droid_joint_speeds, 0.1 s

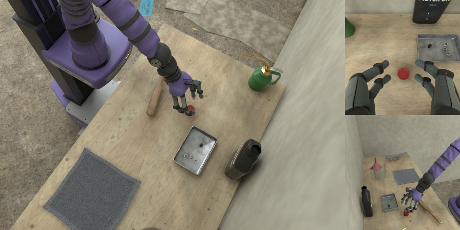R joints 34 11 33 129 -23 7 106, 552 -18 83, 58 2 -82, 4 -100 0, 56, tips 18 -36 146, 18 36 146, -18 36 146, -18 -36 146. Torso joints 462. Camera 648 -450 1034, -13 34 -93, 86 50 6

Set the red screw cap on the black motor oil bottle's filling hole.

[-0.82, 0.21, -0.88, 0.02, -0.27, -0.31, 0.29, 0.55, 0.000, 0.000, 0.000, 0.000, 0.000, 0.000, 0.000, 0.000, 0.000, 0.000, 0.000, 0.000, 0.000]
